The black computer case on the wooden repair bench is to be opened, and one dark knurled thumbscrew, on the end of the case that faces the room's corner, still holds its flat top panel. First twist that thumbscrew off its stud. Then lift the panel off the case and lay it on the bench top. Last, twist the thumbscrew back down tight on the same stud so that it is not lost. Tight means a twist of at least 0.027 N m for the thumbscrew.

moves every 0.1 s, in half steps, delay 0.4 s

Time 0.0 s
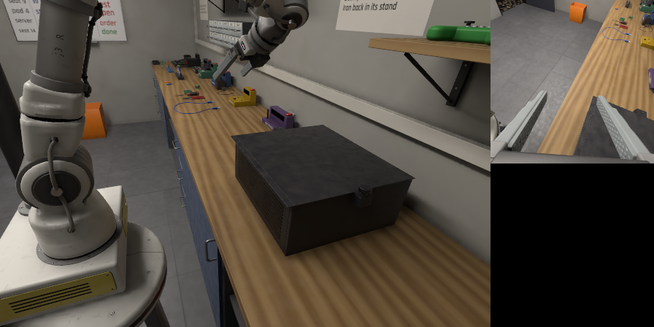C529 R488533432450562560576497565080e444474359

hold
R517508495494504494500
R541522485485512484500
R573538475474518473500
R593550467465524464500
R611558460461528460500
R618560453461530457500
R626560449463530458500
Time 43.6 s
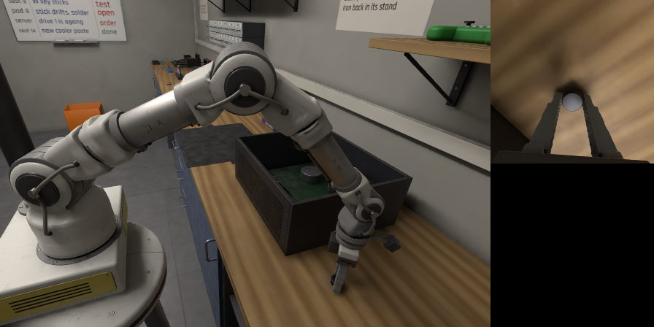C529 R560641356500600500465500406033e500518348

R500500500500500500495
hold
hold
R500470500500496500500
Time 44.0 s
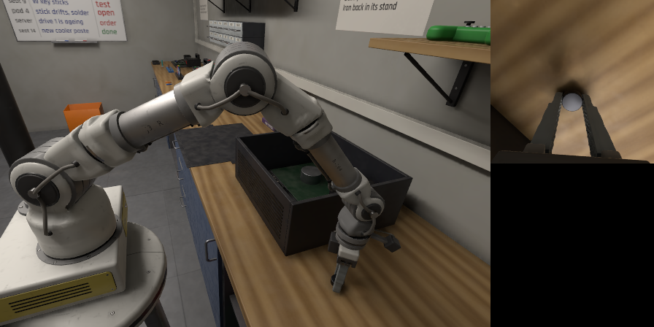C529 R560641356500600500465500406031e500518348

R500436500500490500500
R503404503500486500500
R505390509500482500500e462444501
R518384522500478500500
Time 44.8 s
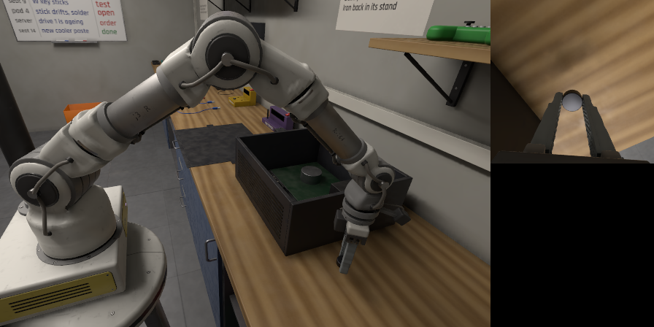C529 R562619358500600500478500402030e492506347

R545412559500476500500
R538430566500476500500
R531454573500476500500
R524476571500478500500
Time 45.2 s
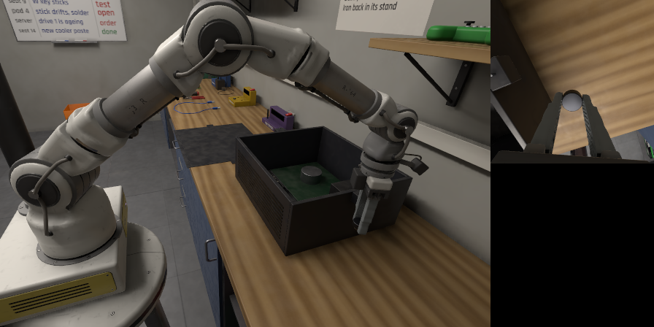C529 R569600366500600500492500400030e491505349

R518488565500480500500
R512494555500484500500
R509496544500488500500
R505500526500492500500
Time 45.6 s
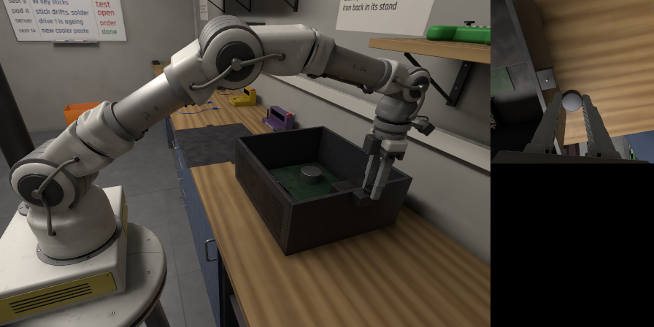C529 R576587380500600500509500400030e494510355

hold
hold
hold
R500508500500490500500e506504486
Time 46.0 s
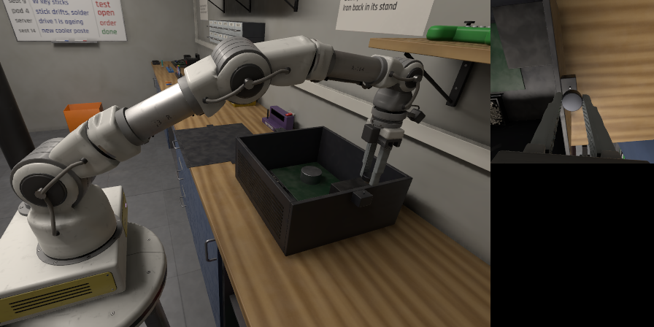C529 R579586390500600500520500402030e498519363

R500520500500482500500e513512468
R500526500500476500500e521522455
R500524500500476500500e522530451
R501522501500480500500e519532459
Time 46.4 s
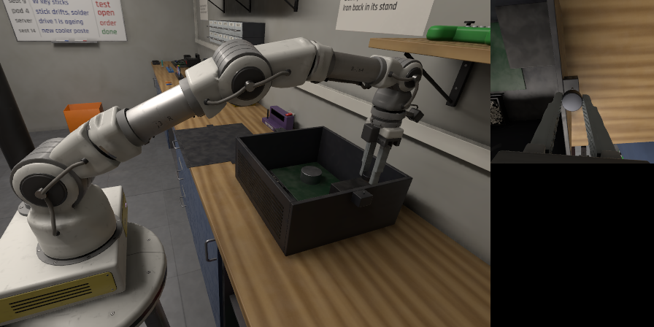C529 R579586391500600500523500403030e498519362

R503520500500488500500e513528473
R501518501501494499500
R500516500
R500512500
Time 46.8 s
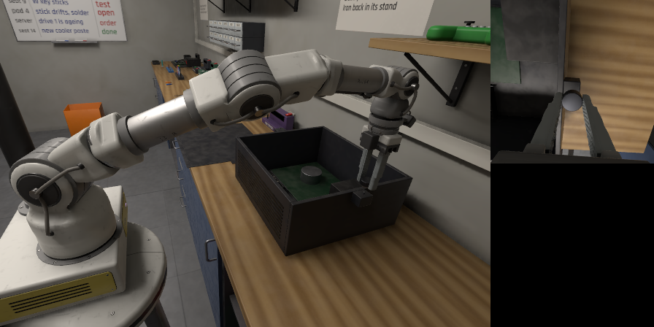C529 R579591391500600499536500407030e501523355

R500510500
hold
hold
hold
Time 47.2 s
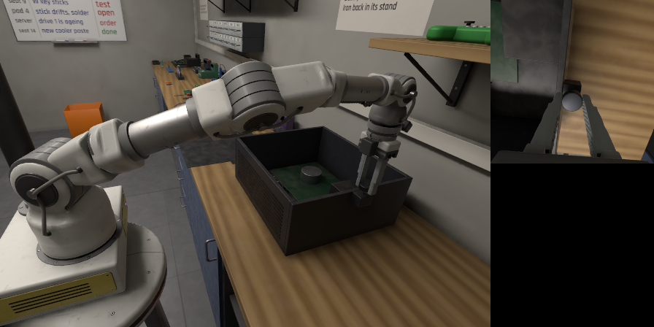C529 R579594391501600500540500408030e503526351

hold
R500502500500548500500
R500502500501596501500
R499502501501622501500
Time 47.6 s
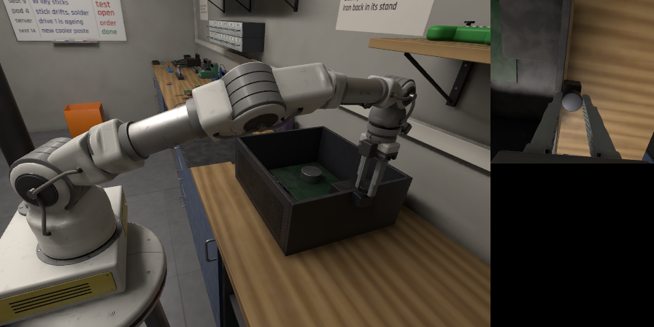C529 R579595391501600500540500408030e503526351

R499502501500624500500
R499502501500626500500
R500502503500626500500
R500502503501624501500e498498510
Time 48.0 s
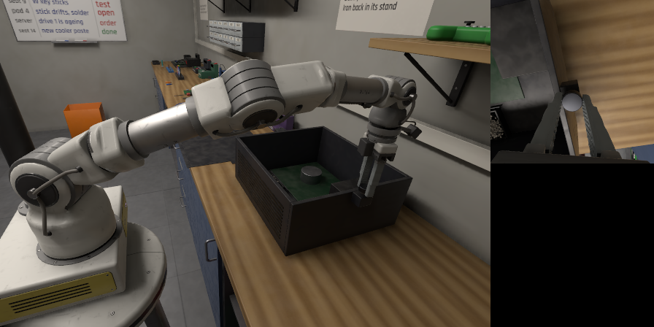C529 R579595391500600500489500401030e503525352

R500502503501626501500
R500500503500626500500
R500500503500626500500
R500500503500624500500
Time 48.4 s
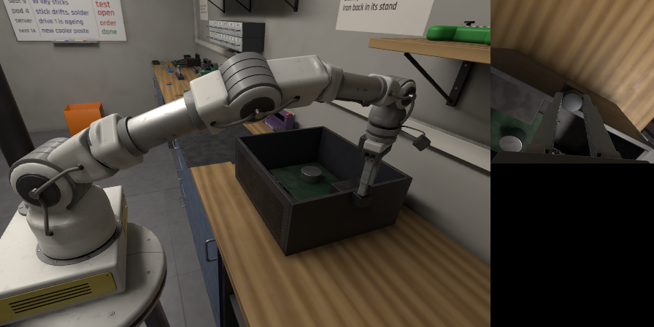C529 R579595390500600500417500445030e502523355

R500500503500626500500
R501500501500626500500
R501500501500626500500
R501500501500626500500
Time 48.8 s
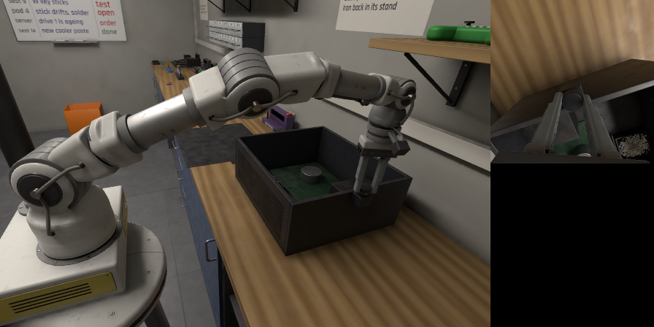C529 R579595390500600500402500518030e501522357

R501500501500626500500e496498510
R501500501501626499500
R501500501501624499500
R501500501500626500500
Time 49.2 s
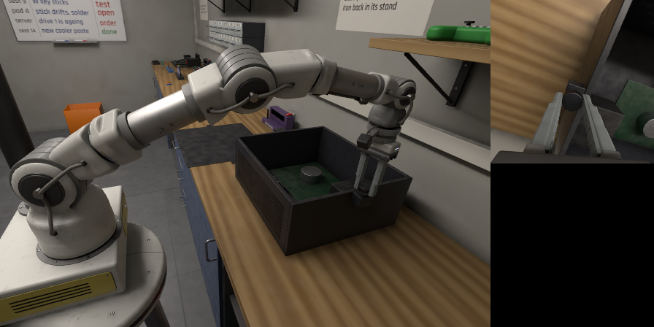C529 R579595390500600500450500587030e500521360

R501500501500626500500
R501500501500626500500
R500500500500626500500
R500500500500628500500
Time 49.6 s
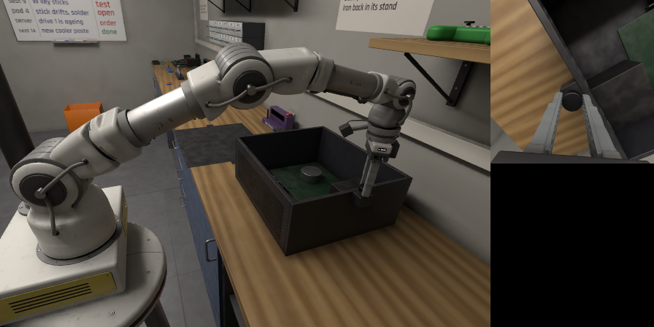C529 R579595391500600500544500590030e499520363

R500500500500626500500
R500500500500626500500
R500500500500626500500
R500500500500626500500
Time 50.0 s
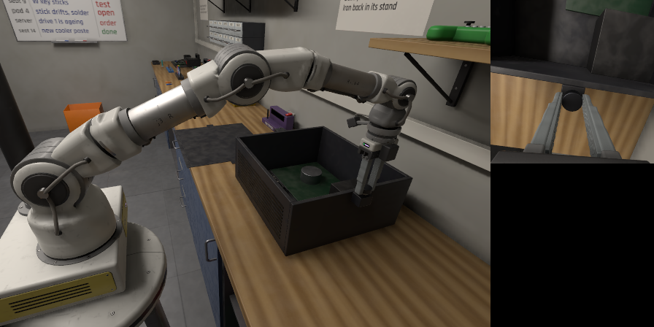C529 R579595391500600500597500523030e498520367

R500500500500618500500e497500508
R500498500500590500500
R500498500500556500500
R500496500500536500500
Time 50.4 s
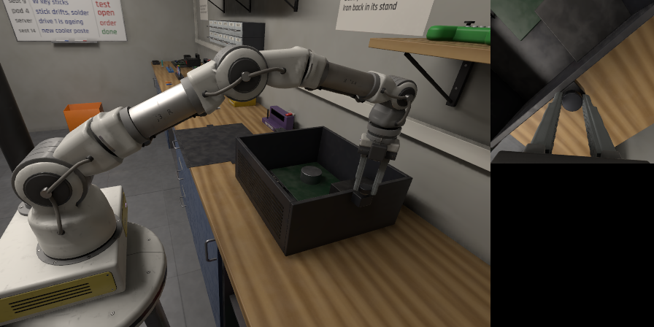C529 R579595391500600500581500441030e497520370

R500496500500532500500
R499496499500532500500e495500515
R499496499500532500500e489508538
R497496497499530501500e487522559
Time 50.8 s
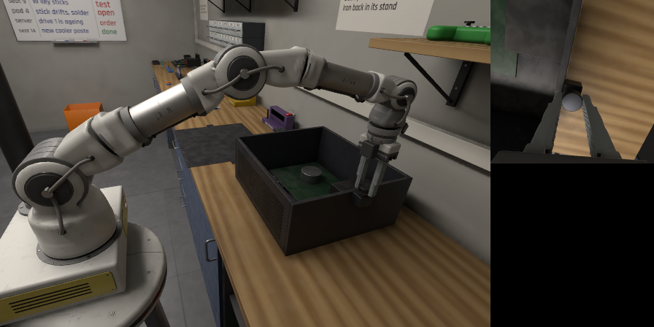C529 R579595391500600500544500410030e497520371

R499494499500528500500e487530565
R499492499499518499500
hold
hold
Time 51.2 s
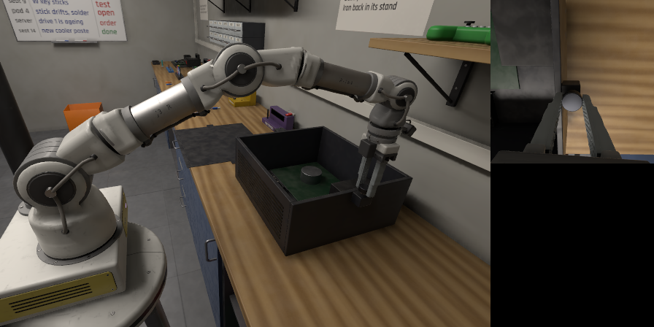C529 R579595391500600500526501403030e496521375

R500496500500500500510
R499498501500492500500
R497502500500452500500
R499506499499406501500
